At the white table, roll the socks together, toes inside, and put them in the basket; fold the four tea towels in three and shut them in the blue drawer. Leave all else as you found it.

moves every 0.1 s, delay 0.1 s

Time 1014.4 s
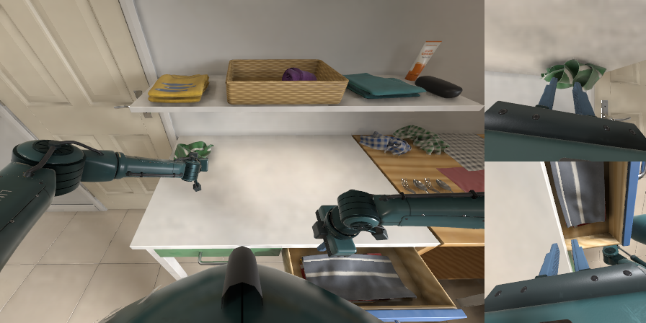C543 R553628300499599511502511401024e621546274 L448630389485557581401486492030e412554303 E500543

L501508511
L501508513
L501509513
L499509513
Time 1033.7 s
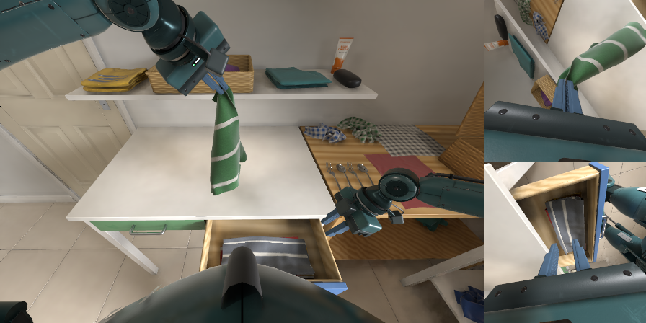C543 R558618309456590499501500400026e629542257 L488535345535571562426561472003e398515293 E500543

R491486533500500521500
R491486534500500521500
R491485534500500521500
R491485534500500521503e491509519
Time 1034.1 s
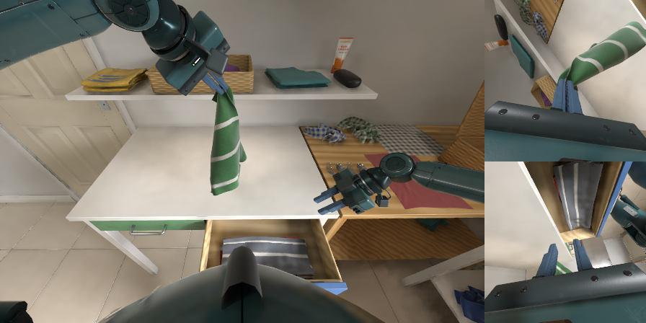C543 R554612323432573499501500400030e627544261 L488535345535571562426561472003e398515293 E500543

R491485533501500520500
R491485533501500520500
R491486532500500520500e485524518
R492487530500500518500e483528517
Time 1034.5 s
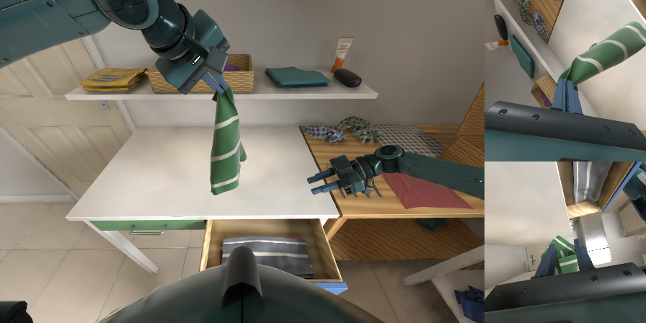C543 R550605337413550499501500400033e623549270 L488535345535571562426561472003e398515293 E500543

R495491521500500513500e486523513
R496494513500501508503e491514508
R498497506500501504500
hold
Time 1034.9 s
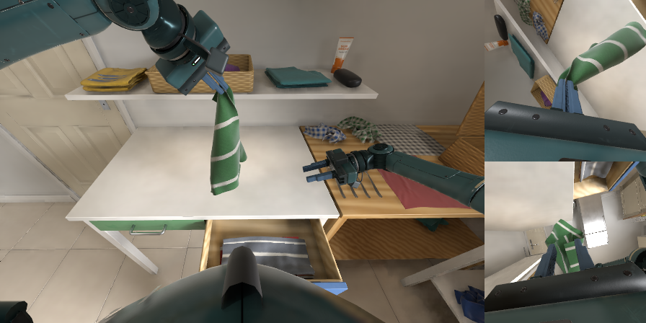C543 R548602345406535499501500400036e617559276 L488535345535571561426561472003e398515293 E500543

hold
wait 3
R499500500 L500499500
R498500500500500501500 L500498501500499500500
R496500499500501502500e500508496 L500496501500497500500
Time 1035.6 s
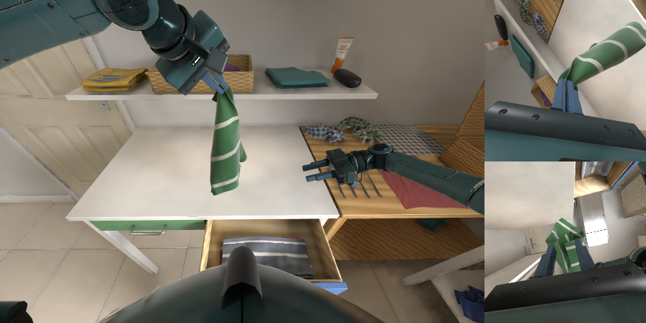C543 R548602345406534499501500400036e616559276 L487535345535571562426561472003e398515293 E500543

R494501498501502503500e501511493 L501494502501496500500
R492501498501503505500e501511492 L501492503501494500500
R490500498502504506500e501510492 L501490503501493500500
R487500497502505507500e501513490 L501488504501492499500
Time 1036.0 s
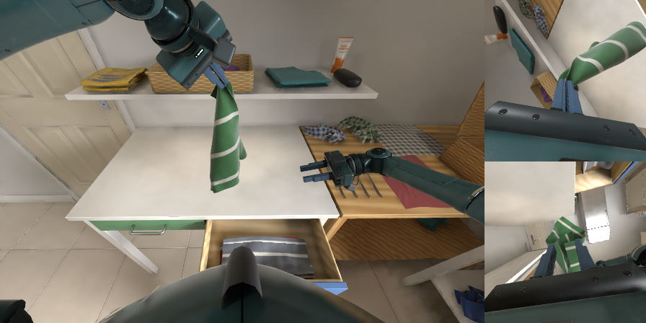C543 R545602344404529503497501400036e617562274 L488532346531570564428561467003e400513293 E500543

R485500496502505508500e500517488 L501486505501491499500
R483501496503506509500e498520487 L501484505501489500500
R482501496503507510500e497521486 L501483505501488500500
R481501495503507511500e495524485 L501482506501487500500
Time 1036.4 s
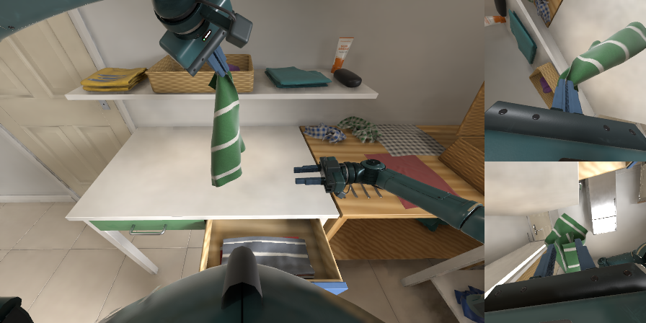C543 R539602343402517512489504401036e616569269 L488526348521569569433562458003e404508294 E500543

R480501495504507512500e492527485 L501482506501487500500
R480501495504507512500e489528485 L501482506501487500500
R479501494503506511500e487529484 L501481506502487500500
R479500494503507511500e484530483 L501481507502487500500
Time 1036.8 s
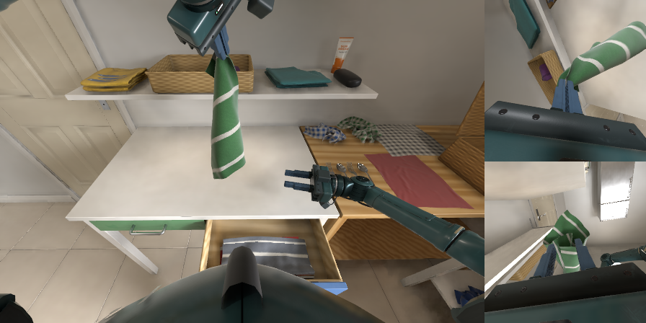C543 R530603341402499522478506403036e613580263 L489518351508568572442563447003e412502295 E500543

R480500495503507511500e481531483 L502481506501488500500
R480501495503507511500e477531482 L502482506501488500500
R480501495503507511500e473531482 L501482506502487500500
R480501495503507511500e470531481 L501481507502487499500
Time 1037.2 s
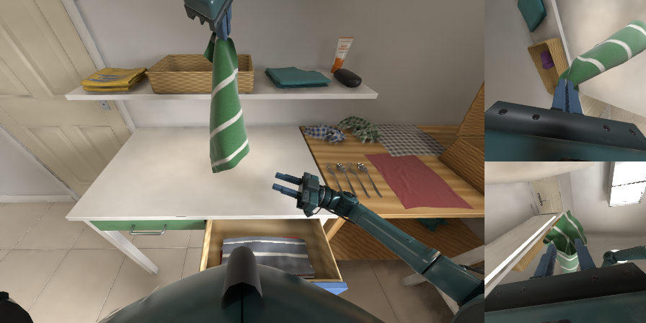C543 R522603338406483531467506406036e606593256 L489511354495567574452563439003e421496295 E500543

R480501495503507511500e466530481 L501481506501487499500
R480500495503507511500e463528481 L501482506501488500500
R481500495503507511503e461525482 L501483506502488500500
R482501495503506510500e461521483 L501483505502489500500
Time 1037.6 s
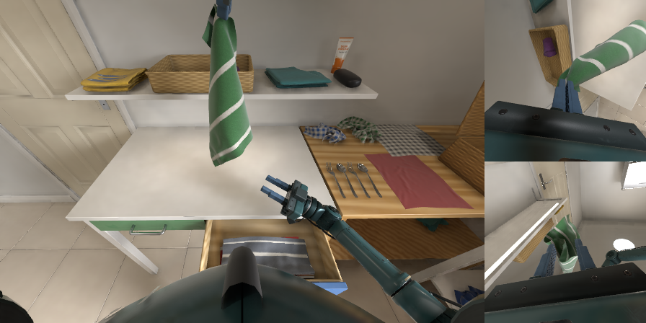C543 R514603336414467539457504410036e592605248 L490503357482566573464565433002e431491293 E500543

R484501496503506509500e462517485 L501485505501490500500
R486500497502505508500e466513488 L501487505501491500500
R488500497502504506500e471510490 L501489504501492500500
R491500498501503505500e477506493 L501491503501494500500
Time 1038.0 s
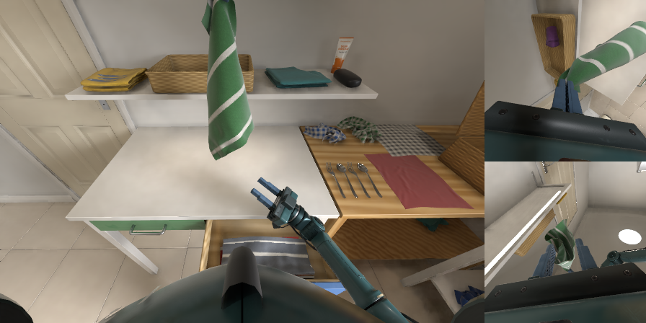C543 R507603335422455544450501414039e576612241 L490497359471565570475566429002e440488292 E500543

R493501498501503504500e481504494 L501493502501496500500
R495500499501502503500e485503496 L500496501501497500500
R496500499e489503497 L500497501
hold
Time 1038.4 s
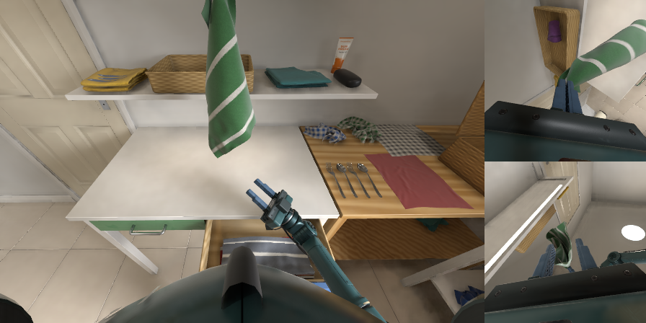C543 R505603334426450546447500415039e568615239 L490495359467564569479567428002e445487291 E500543

hold
hold
hold
hold
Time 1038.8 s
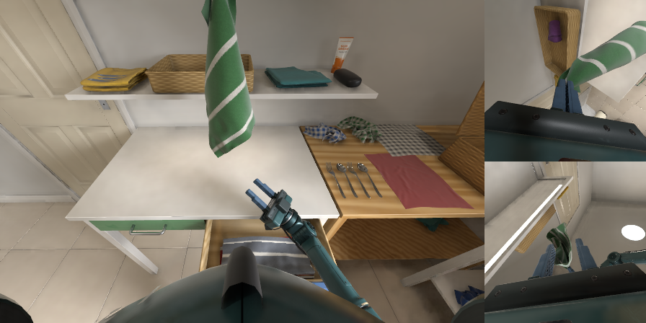C543 R505603334426451546447500415039e567615238 L491494360467564569479567428002e446487291 E500543

hold
hold
hold
hold
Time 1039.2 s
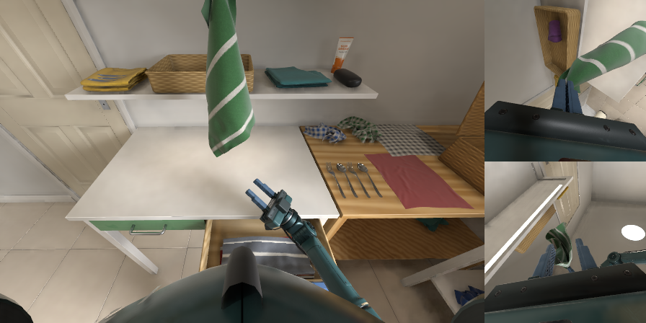C543 R505603334426451546447500415039e567615238 L491494360467564569479567428002e446487291 E500543

hold
hold
hold
hold
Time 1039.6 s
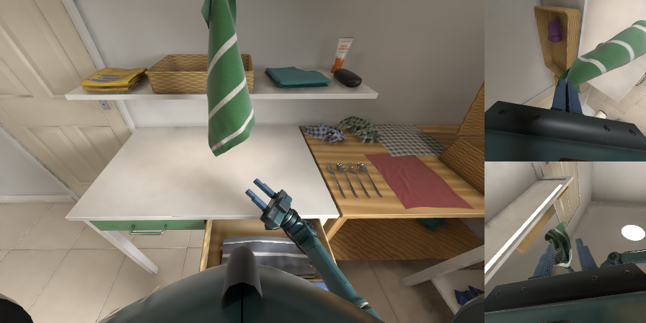C543 R505603334426451546447500415039e567615238 L490494360467564569479567428002e446487291 E500543

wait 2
R498498501500500501500
R495496503499500503500e488501501
R489493506498500505500e480502502
R485491508497499506500e478501504
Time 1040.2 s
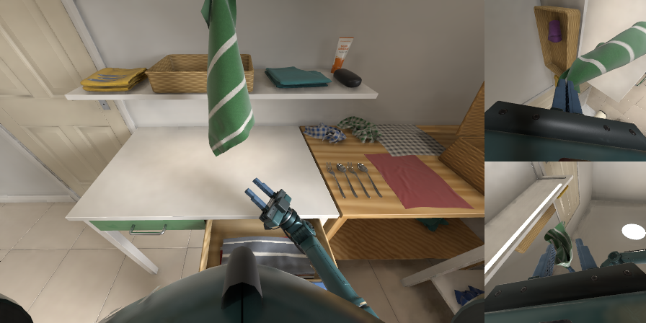C543 R504602335427449546447499415039e565615238 L491494360467564569479567428002e445487291 E500543

R484489510496499507500e477501506
R483488510496499508500
R482488510496499508500
R484488509497499507500e488498509
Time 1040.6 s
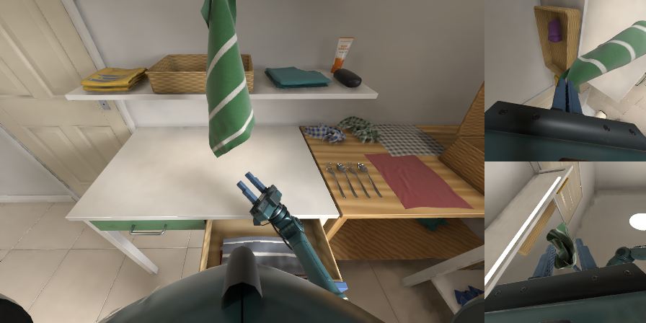C543 R497598338432445548449489415039e555615241 L490494360467564569479567428002e445487291 E500543

R490492506498500505500e502499509
Re514499508
Re519499507 L500500500
R500499500500500500497e518498508
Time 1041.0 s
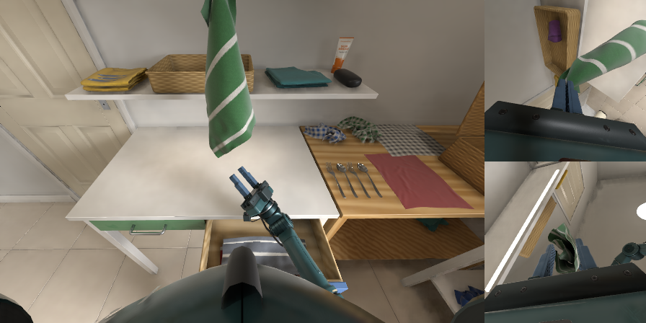C543 R493595341436441550450483415039e555615244 L491494360467564569479567428002e446487291 E500543

R494496503499500502500e503499507
R488491507497499505500e484500505
R484489509497499507500e473499504
R484489509497499508500e477498506
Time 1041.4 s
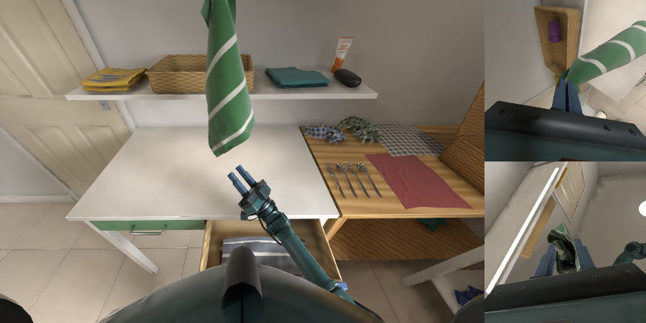C543 R490593342438440550451479415036e556615247 L490494360467564569479567428002e445487291 E500543

R487492507497500506500e487498507
R492495505498500504500e495499506
R496497502
hold
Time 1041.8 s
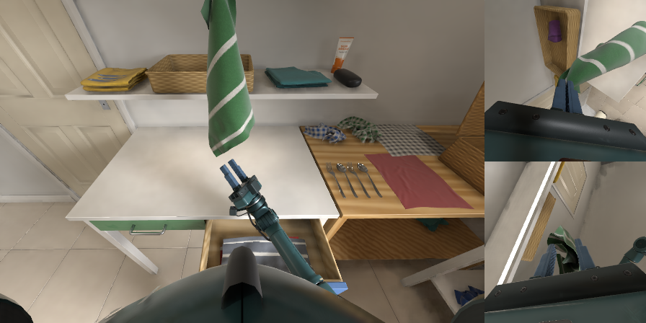C543 R485590345443437552454472416036e549614250 L490494360467564569479567428002e445487291 E500543

hold
hold
hold
hold
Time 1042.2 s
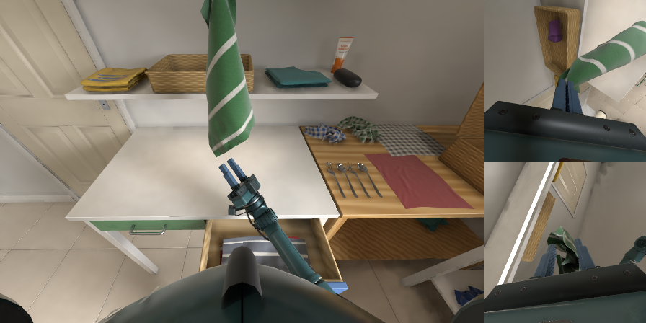C543 R484589345443437552454472416036e549614250 L490494360467564569479567428002e445487291 E500543

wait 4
R499499501
R498498503499500500497e503499504
R496495504
R495493506500500500500
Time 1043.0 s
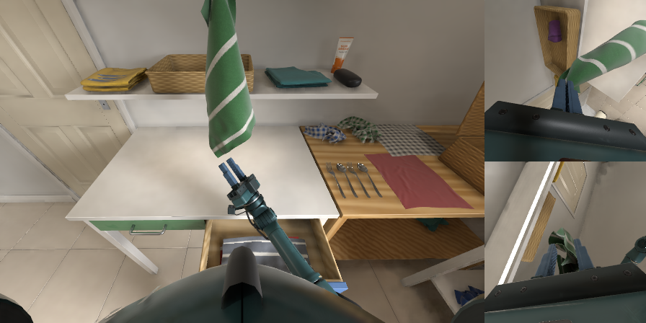C543 R484589346443437553454471416033e549614250 L490494360467564569479567428002e446487291 E500543

R493491507
R493491508500500500497
R493491507
R493491507
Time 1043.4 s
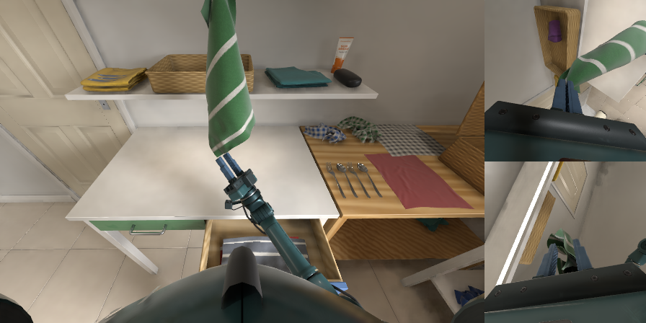C543 R481585349443437553454471416030e548613253 L490494360467564569479567428002e445487291 E500543

R493492507e498497510
R493493507e500497510
R496495505
R497497503
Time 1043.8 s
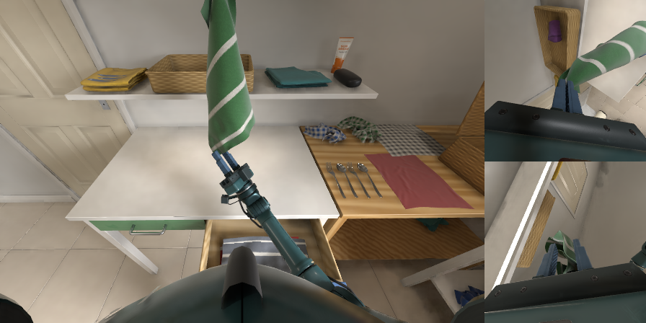C543 R478582352443437553454471416030e547611257 L490494360467564569479567428002e445487291 E500543

hold
hold
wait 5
R500500500500500500470
hold
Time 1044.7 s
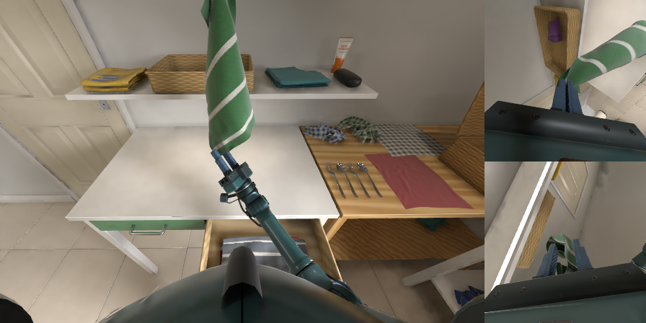C543 R478581352443437553454471416030e546611258 L490494360467564569479567428002e445487291 E500543

hold
hold
hold
hold
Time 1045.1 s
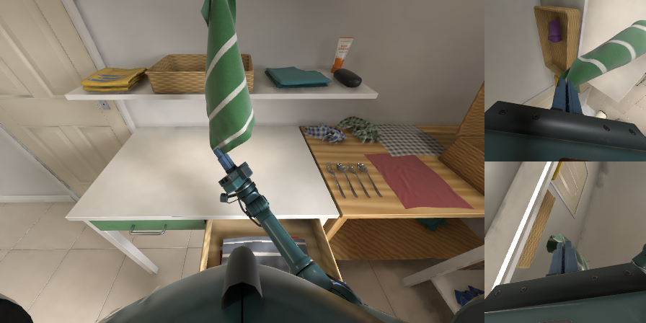C543 R478581352443437553454471416002e546611258 L490494360467564569479567428002e445487291 E500543

hold
hold
hold
hold
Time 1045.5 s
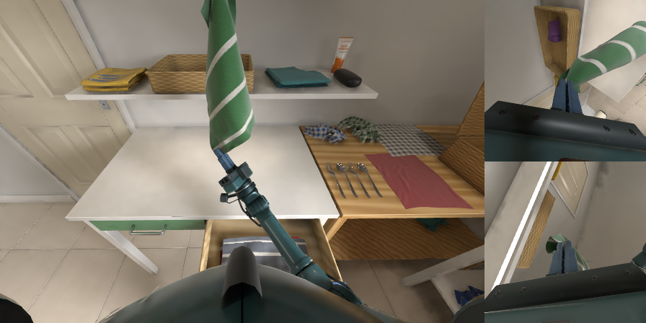C543 R478581352443437553454471416002e546611258 L490494360467564569479567428002e445487291 E500543

hold
hold
hold
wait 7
R503499499500499498500 L497504499500500499500
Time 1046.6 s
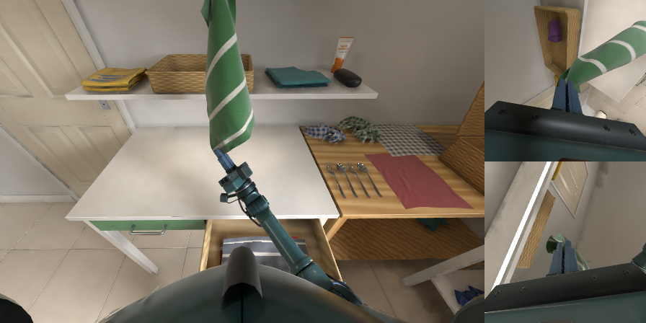C543 R478581352443437553454471416002e546611258 L490494360467564569479567428002e445487291 E500543

R506498499500498495500 L494509499500501497500
R511497499500496491500e523500502 L488517498500502495500
R515495499501494488500e532499505 L483524496500503493500
R519494498501493485500e541496508 L479529495500503492500
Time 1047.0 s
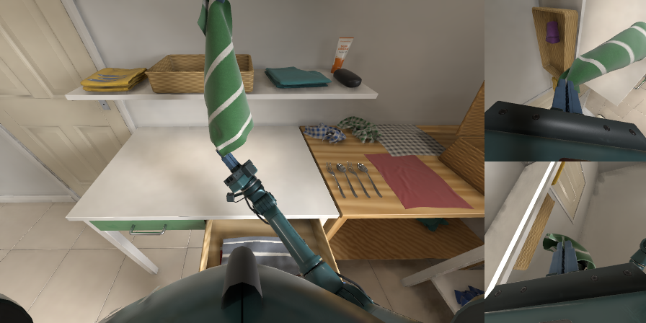C543 R481580352435442550455475414002e552612258 L487499359472565570481568429002e439488292 E500543

R520494497500493484500e546492510 L478531496501503492500
R520493497500493484500e547487513 L478531496501503492500
R520494498501492484500e546484515 L478532495500504492500
R520494498501492484500e544480516 L478531495500504492500
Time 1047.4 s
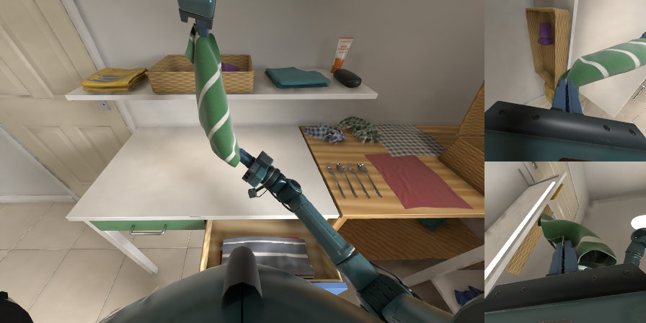C543 R489578351419459542460486410002e570608262 L478512357483567573485571431002e420495294 E500543

R520494498500492484500 L478531496501503491500
R520493498500493484500 L478531496501503491500
R520493498500493484500 L479532495500503492500
R518491498500495482500 L483532495499503492500
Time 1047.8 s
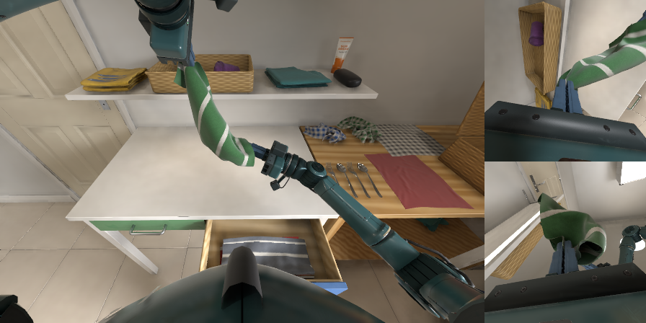C543 R498575350408479533467495406002e588598269 L469525355495567574491573433002e403505292 E500543

R516490499500497481500 L489532496498502492500
R515489500501499480500 L492533496497502492500
R515488501501500480500 L493534496497502492500e481519491
R514488500500501480500 L494533496497502492500
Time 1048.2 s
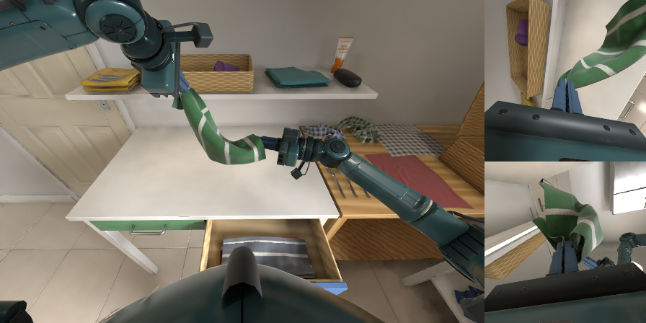C543 R504571350405505530471504404002e604581276 L464539353506569572497572431002e392516289 E500543

R514487500500501480500e520450511 L494534496497501492500
R514488500500500480500 L494533496497501492500
R515488501500500480500 L494533496497502491500
R514488500500500479500 L494533496497502491500
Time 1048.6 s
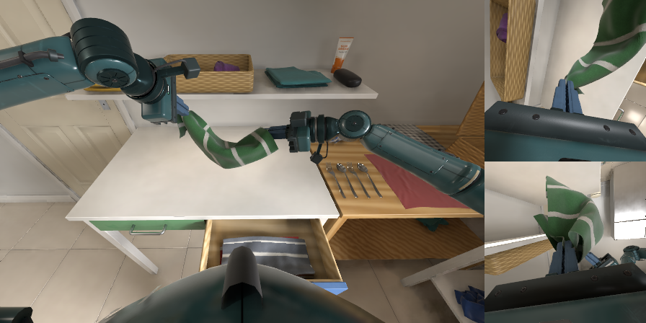C543 R510566350410532530472512405002e612561280 L461553351516571569504569428002e385524285 E500543

R514488500500501480500 L494533496497502492500
R513489500500501481500 L495532496497501493500
R512490500500500482500 L495529497498501493500
R508492501501500486500 L496522498498501494500
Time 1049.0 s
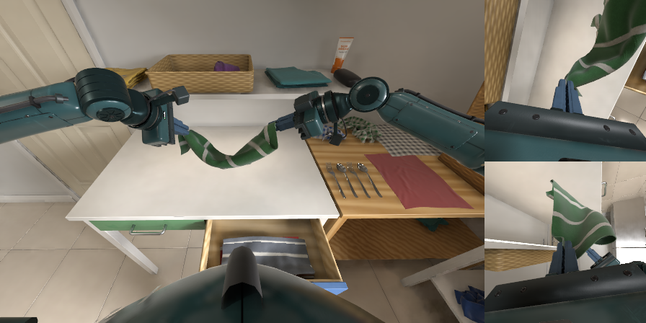C543 R516561350424556531476520405002e613548283 L459567349525571565510565425002e379533279 E500543

R505495501501500491500 L497514498
R503498500 L499506499
R502499500500500499500
hold
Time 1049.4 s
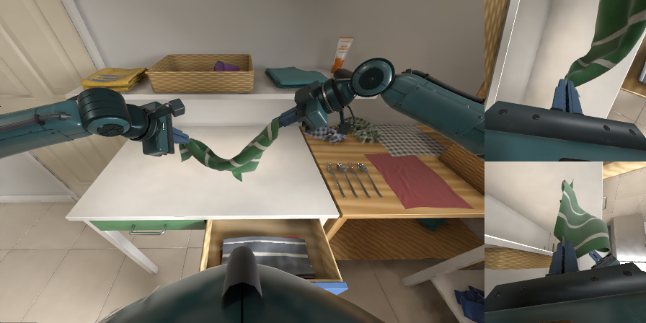C543 R518559350430564532478523405002e612544285 L458572349529571564512564424002e377537276 E500543

L500500500500500499500
hold
hold
hold
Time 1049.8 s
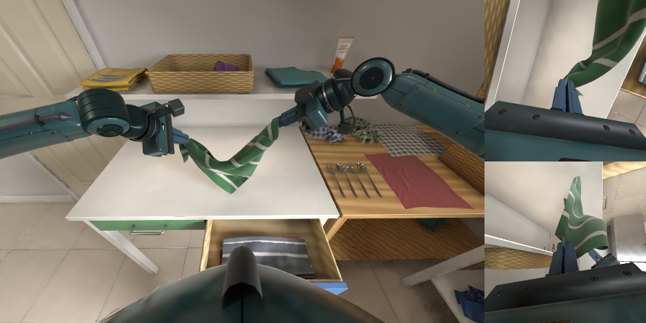C543 R518559350430564532478523405002e612543285 L458572349529571564513564424002e376537276 E500543

L500500500500500500528
hold
hold
hold
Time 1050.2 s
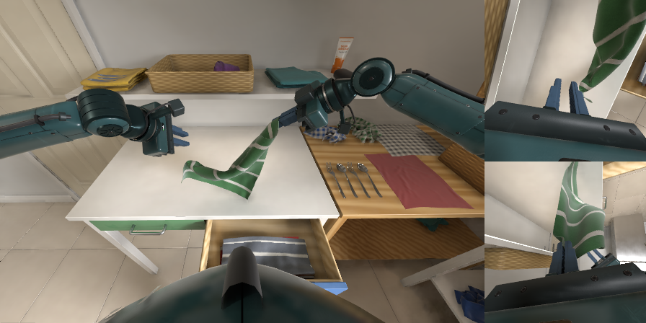C543 R518559350430564532478523405002e612543285 L458572349529571564513564424021e376537276 E500543

hold
hold
hold
hold
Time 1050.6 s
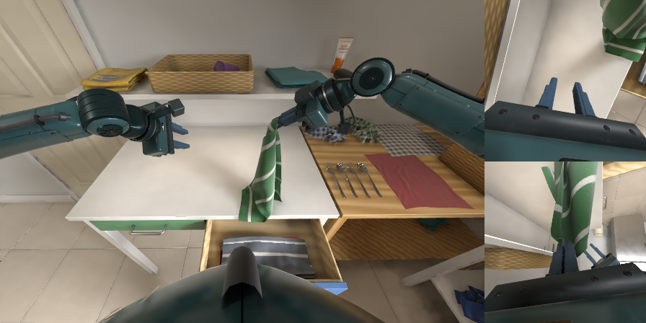C543 R518559350430564532478523405002e612543285 L458572349529571564513564424030e376537276 E500543

hold
hold
R500499500500500499500
R501498500501500498500 L500501499500500499500
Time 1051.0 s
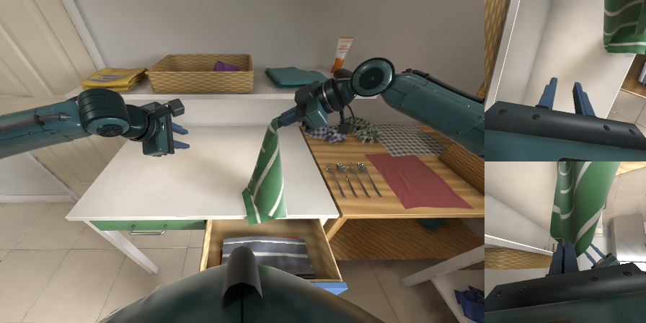C543 R518559350430564532478523405002e612543285 L458572349529571564513564424030e376537276 E500543

R503496500502500496500 L499502497500500497500
R504494499503500494500e501489500 L499503496499500495500
R506491500504500491500 L498504494499501494500e494501489
R507489500504500489500 L498506493499501493503e492502487
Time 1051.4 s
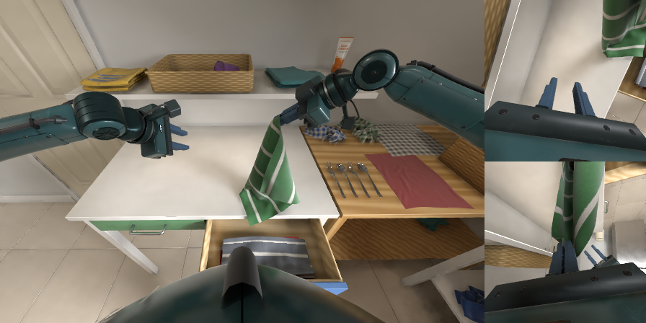C543 R519557350435568534480528406002e612541286 L458573347533570564516562424030e375537274 E500543

R508488500505500487500 L498507492500500491500e492504485
R509488500506500486500 L499508491499500490500
R509486500506500486500 L498507491499501490500
R510486500506500486500 L498508490499501490500
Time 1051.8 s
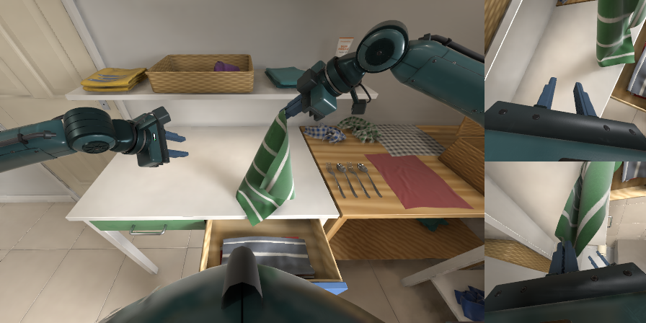C543 R523552350448576540486538409002e611534287 L457576344542566563523559423033e372539268 E500543

R510486500506500485500 L498508490499500489500
R509487500507500485500 L498508491499500489500
R509486500507501485500 L498508491499501490503
R509486500506501486500 L498508491499501490500
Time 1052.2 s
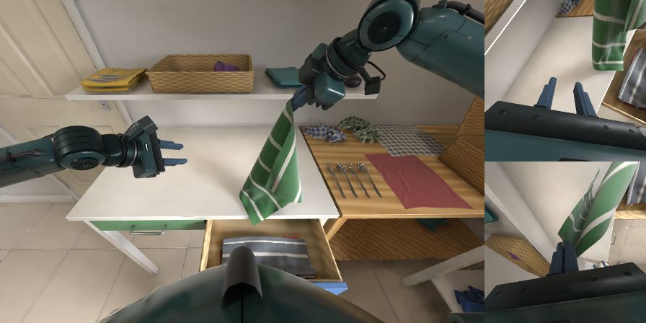C543 R527547350465581547495549413002e608528288 L456579340552559562532554422033e368541261 E500543

R509487500505499486500 L501508491499500490500
R508488500505498485500 L504509491498500489500
R506488500505497485500 L510509491497500488500
R504488500504496486500 L514510492496499488500
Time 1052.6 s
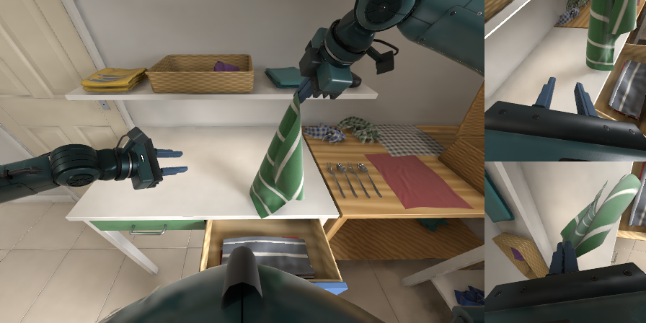C543 R531541350482583554507555417002e605522290 L457583336561552560539546421036e367543255 E500543

R504489500503495486500 L517511492496499488500
R504490501504495485500 L518511492496499487500
R503490500504495485500 L518510491496499487500
R503489500503495486500 L518511491495499487500
